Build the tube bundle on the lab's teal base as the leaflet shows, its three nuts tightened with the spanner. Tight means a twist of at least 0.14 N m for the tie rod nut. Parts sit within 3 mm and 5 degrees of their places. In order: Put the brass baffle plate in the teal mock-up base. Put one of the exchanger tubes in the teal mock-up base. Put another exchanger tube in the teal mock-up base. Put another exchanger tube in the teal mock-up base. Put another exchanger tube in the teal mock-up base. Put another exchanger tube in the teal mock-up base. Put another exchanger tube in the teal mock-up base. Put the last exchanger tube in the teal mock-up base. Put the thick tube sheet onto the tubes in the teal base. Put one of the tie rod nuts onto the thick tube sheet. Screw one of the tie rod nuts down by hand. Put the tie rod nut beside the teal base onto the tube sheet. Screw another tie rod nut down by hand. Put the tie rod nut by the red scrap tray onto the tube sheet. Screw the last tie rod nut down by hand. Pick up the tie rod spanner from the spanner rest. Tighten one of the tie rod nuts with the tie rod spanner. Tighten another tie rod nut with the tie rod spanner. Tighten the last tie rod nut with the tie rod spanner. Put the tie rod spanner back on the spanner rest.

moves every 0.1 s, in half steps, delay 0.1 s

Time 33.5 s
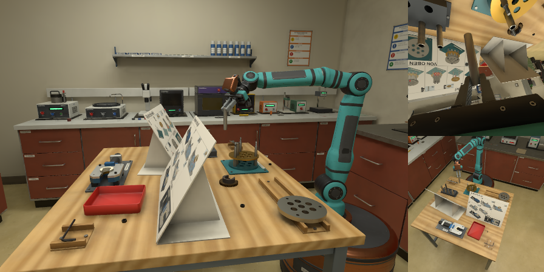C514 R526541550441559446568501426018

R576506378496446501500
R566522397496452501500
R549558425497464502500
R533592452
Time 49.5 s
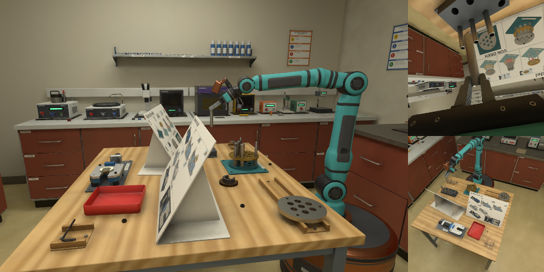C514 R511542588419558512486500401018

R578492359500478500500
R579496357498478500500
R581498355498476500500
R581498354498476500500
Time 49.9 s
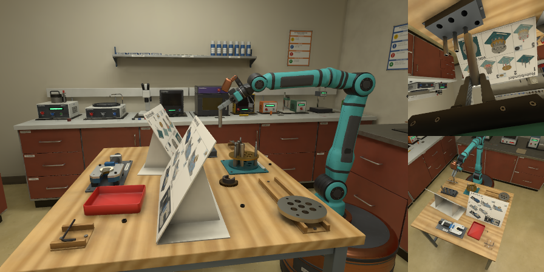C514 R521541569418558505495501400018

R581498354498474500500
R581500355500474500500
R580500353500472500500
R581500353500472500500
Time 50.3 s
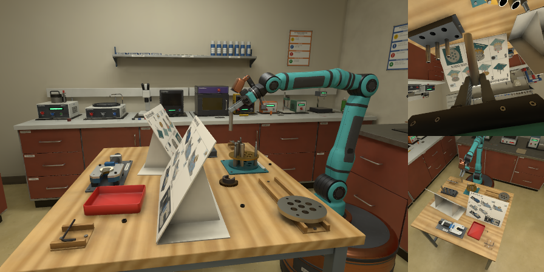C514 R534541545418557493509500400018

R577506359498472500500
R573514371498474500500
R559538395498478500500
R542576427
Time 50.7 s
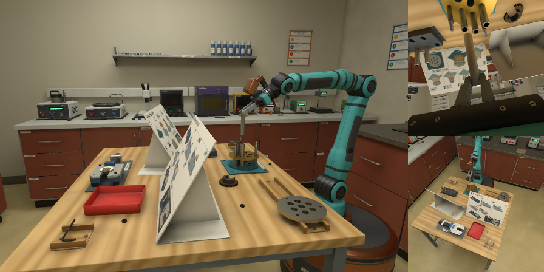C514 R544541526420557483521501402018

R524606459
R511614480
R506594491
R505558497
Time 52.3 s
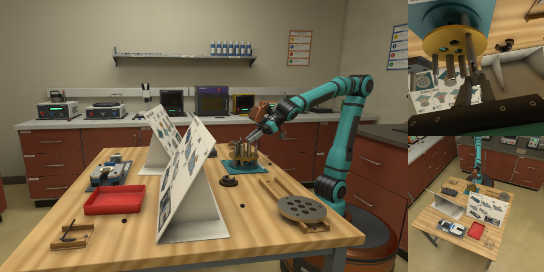C514 R549572517421557478526500404018

R504528501
hold
hold
hold
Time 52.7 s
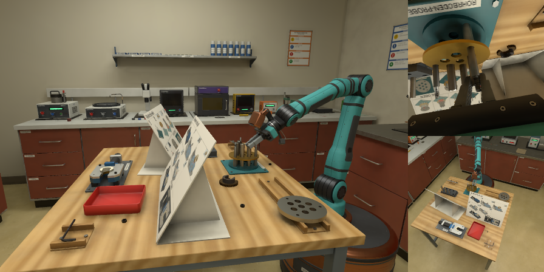C514 R549577517421557478527500404018

hold
R502498501500500500510
R502498501500500500505
R504494501
R510476503
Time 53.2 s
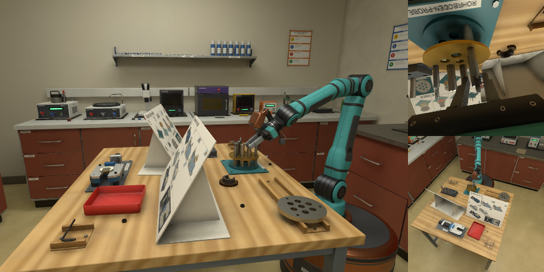C514 R549577517421557478527500404023

R517452505
R522428512
R518420524500502500500
R488436551501504496503
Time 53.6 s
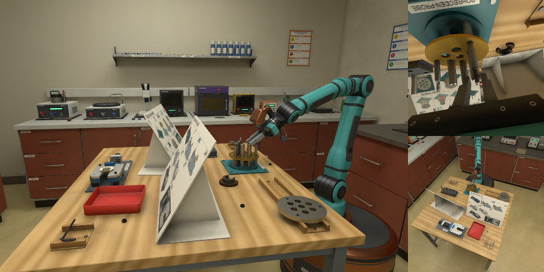C514 R550572517421557478527500404023

R452462578502508494504
R423482601502508492500
R407494612502510494500
R401498618501508496500
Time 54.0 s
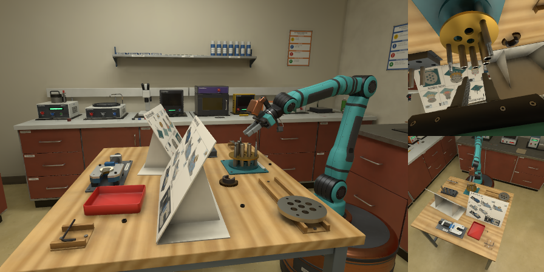C514 R546564527422559481524500403027

R399498620500508498504
R399498621500508498500
R398496621
R397498619502506502500
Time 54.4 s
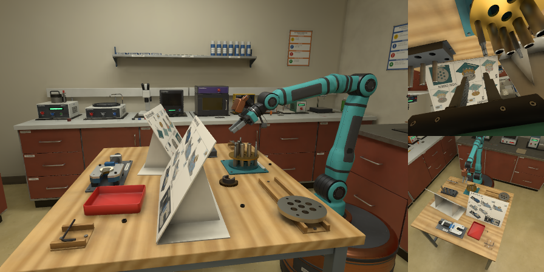C514 R531564544423561483520499402031

R396496620501506504504
R397498620501504506500
R398500619501504506500
R407514609501502508500
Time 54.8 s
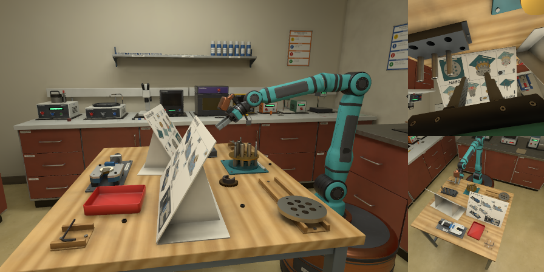C514 R513564564422560485518499402035

R416530592501502508500
R428554560
R439570532
R452566510
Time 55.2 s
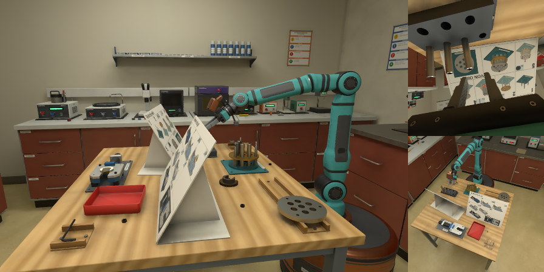C514 R500569577420558486517500402035

R462552499
R476530496
hold
hold
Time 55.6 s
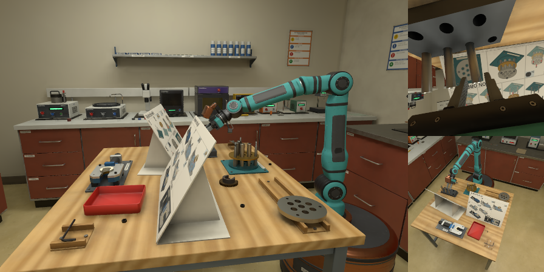C514 R494577578419558486517500401035

hold
hold
R500498500
R498496500
hold
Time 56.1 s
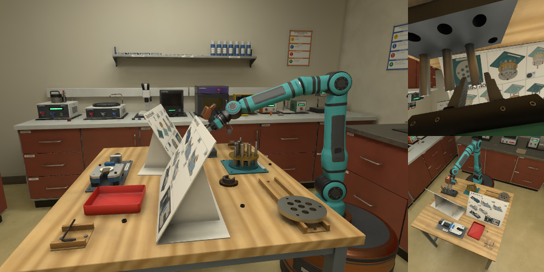C514 R494578577419557486517500401035

R500496500500500500474
hold
hold
hold
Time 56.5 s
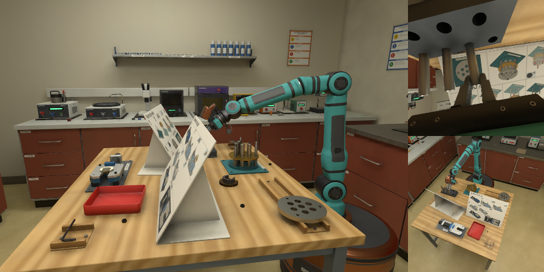C514 R493578577419558486517500401018

R502494500
R502474500
R502448500
R502416500
R504392501
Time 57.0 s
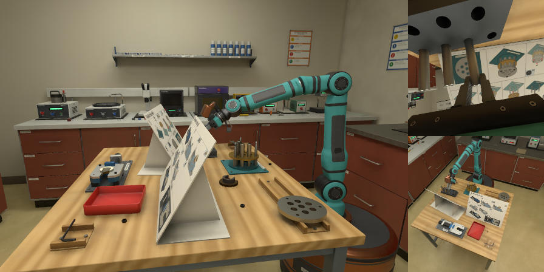C514 R493574577419558486517500401018

R504370499
R509358495
R522362479500496500500
R539376460500492500500
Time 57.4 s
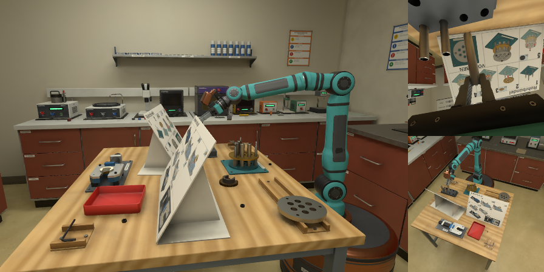C514 R494556577420558486517500401018

R562408434500486500500
R584440412500482500500
R599466396500478500500
R606484389500476500500
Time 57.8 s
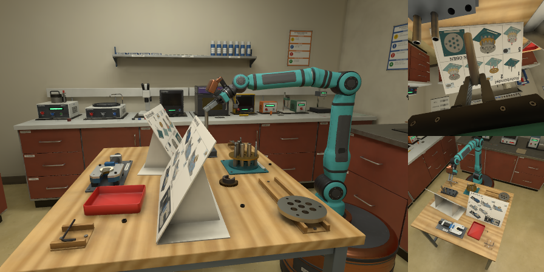C514 R504541565421558480525500403018

R608494385498474500500
R608496386498472499500
R609498384498472499500
R610498385500470500500
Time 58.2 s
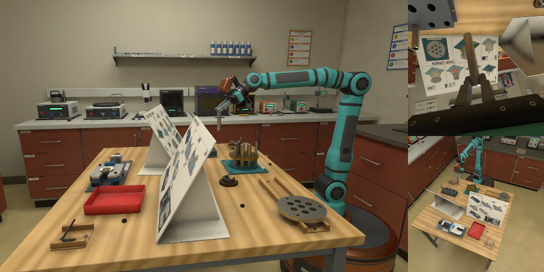C514 R518541550424558471536500407018

R610498383500470500500
R610500387500470500500
R601512396497470501500
R588528409497472501500
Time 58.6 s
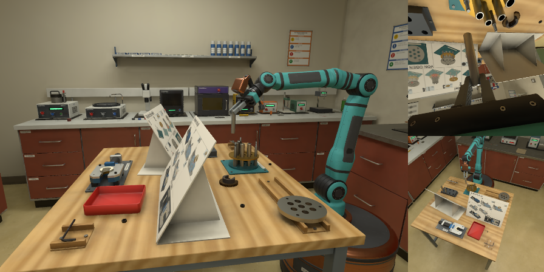C514 R536541531429558459551501414018

R562564434
R540594459
R521608480
R510602492
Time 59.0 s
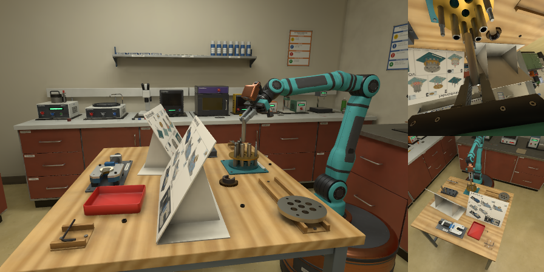C514 R544553522433557452558500418018

R506570499
hold
R502514501
R502504501
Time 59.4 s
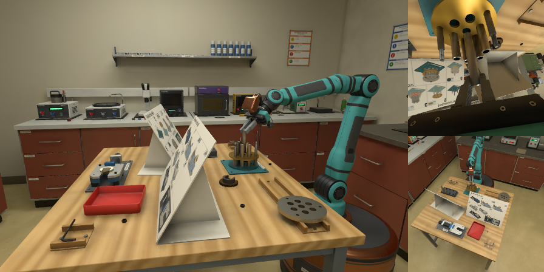C514 R544562522433557452558500419018

hold
hold
R503506500
R503516500
R503530500
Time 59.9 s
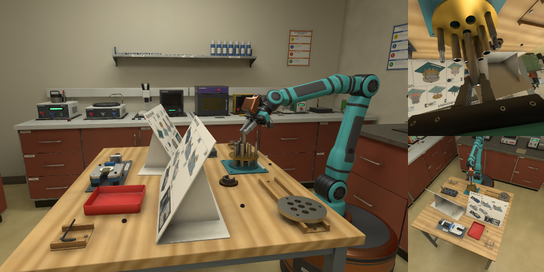C514 R544562522433557452558500419018

R503544500
R503556500
R503564500
R503556500
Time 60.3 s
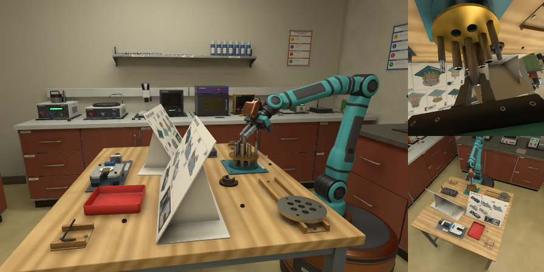C514 R544569522433557452558500418018

R502544501501500498500
R502526501
hold
hold
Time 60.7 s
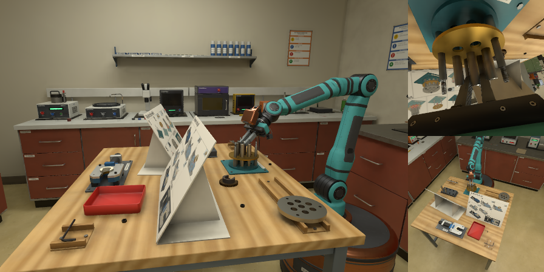C514 R544576522433558452558500418018

hold
hold
R503498500500500500510
R503498500500500500505
hold
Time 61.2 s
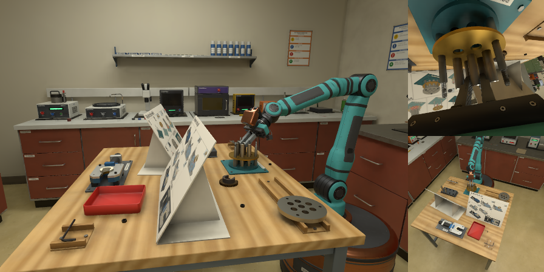C514 R544577522433558453558500418028

hold
R507486505
R513464509
R517438517
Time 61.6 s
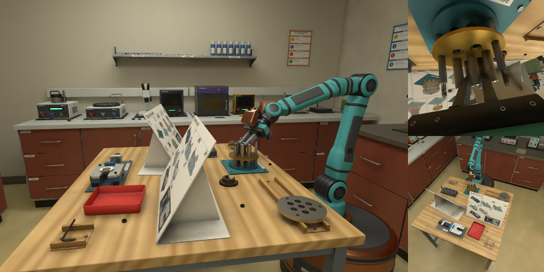C514 R544577522434558453558500419023

R519420526
R499426546500508500503
R468448576500516500500
R439472601500526500500
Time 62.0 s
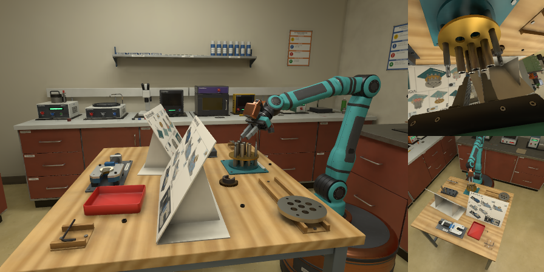C514 R546567525433558453558500418026

R417488620500530500500
R407496626500532500503
R405498630502532501500
R404500632502532501500
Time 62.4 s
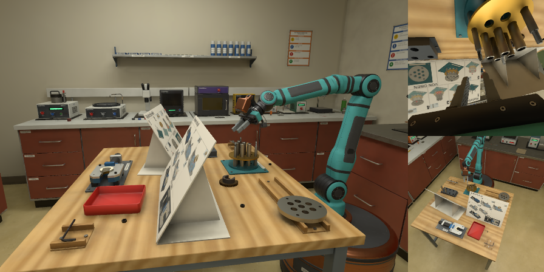C514 R536564541428558462546499411029

R404498634502532501500
R403498632502532501504
R403498632500530500500
R403498632502530501500
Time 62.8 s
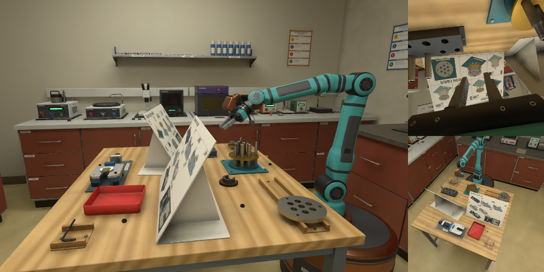C514 R521564561423558474531499405033

R403498632501528502500
R409508624501526502503
R417524609502522502500
R428546583500516502500
